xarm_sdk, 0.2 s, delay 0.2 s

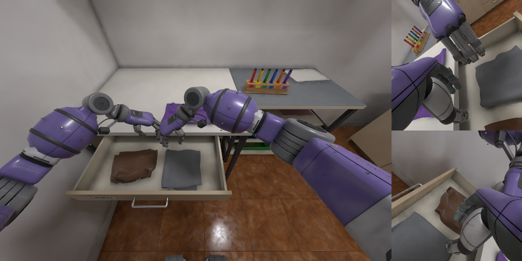R 474 93 892, 0 -1 -100, -18 98 -1, 40, tips 15 19 124, 21 75 125, 4 74 125, -12 75 122. L 530 202 885, 11 -1 -99, -31 95 -4, 40, tips 15 -19 125, 23 -74 125, 6 -74 126, -10 -40 66. Base. Head 0 49. Camera 158 0 1329, 66 0 -75, 0 -100 0
right.set_servo_cartesian([473.6, 92.9, 892.2, -179.6, -0.2, -169.5])
right.set_gripper_position(356)
right.move_thumb(14.8, 19.3, 124.2)
right.move_index(21.1, 74.8, 125.0)
right.move_middle(4.4, 74.1, 125.3)
right.move_ring(-12.1, 74.7, 121.9)
left.set_servo_cartesian([530.0, 201.8, 884.7, -177.5, 6.1, -161.5])
left.set_gripper_position(354)
left.move_thumb(14.8, -19.3, 124.5)
left.move_index(23.4, -74.4, 125.2)
left.move_middle(6.3, -74.2, 125.5)
left.move_ring(-10.0, -40.3, 65.6)
base.move(0.0, 0.0, 0.0)
head.move(0.1, 48.7)

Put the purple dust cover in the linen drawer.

right.set_servo_cartesian([472.0, 114.8, 891.8, -180.1, -0.2, -168.7])
right.set_gripper_position(358)
right.move_thumb(14.7, 19.4, 124.2)
right.move_index(21.1, 74.9, 125.0)
right.move_middle(4.1, 74.9, 124.8)
right.move_ring(-12.8, 74.4, 121.8)
left.set_servo_cartesian([569.9, 203.9, 893.6, -180.0, 2.6, -167.9])
left.set_gripper_position(355)
left.move_thumb(14.9, -19.4, 124.5)
left.move_ring(-10.0, -40.2, 65.5)
base.move(0.1, 0.0, 0.0)
